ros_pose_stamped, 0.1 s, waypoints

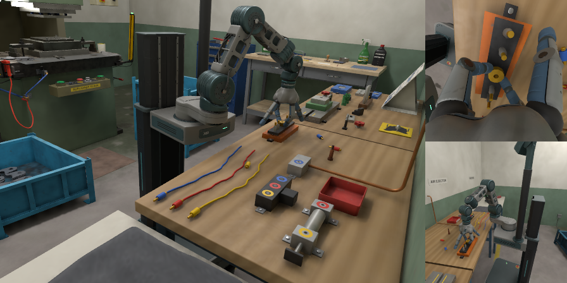R 314 323 57, 0 0 -100, 94 -33 0, 26, tips 0 -22 156, 108 0 151, 0 23 156, -109 0 150. Base. Camera 1023 -812 492, -66 65 -39, 68 73 5
pose: {position: {x: 0.3136, y: 0.3228, z: 0.0573}, orientation: {x: 0.815, y: 0.579, z: 0.001, w: 0.000}}
gripper: {position: 0.0259}
thumb: {thumb_x: 0.0000, thumb_y: -0.0217, thumb_z: 0.1559}
index: {index_x: 0.1076, index_y: 0.0000, index_z: 0.1510}
middle: {middle_x: 0.0000, middle_y: 0.0232, middle_z: 0.1562}
ring: {ring_x: -0.1095, ring_y: 0.0000, ring_z: 0.1499}
base: {forward: 0.0000, left: 0.0000, turn_left: 0.000}

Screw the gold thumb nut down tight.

pose: {position: {x: 0.3129, y: 0.3220, z: 0.0590}, orientation: {x: 0.926, y: 0.377, z: 0.000, w: 0.000}}
gripper: {position: 0.0111}
thumb: {thumb_x: 0.0000, thumb_y: -0.0087, thumb_z: 0.1499}
index: {index_x: 0.1047, index_y: 0.0000, index_z: 0.1530}
middle: {middle_x: 0.0000, middle_y: 0.0022, middle_z: 0.1452}
ring: {ring_x: -0.1090, ring_y: 0.0000, ring_z: 0.1509}
base: {forward: 0.0001, left: 0.0000, turn_left: -0.001}
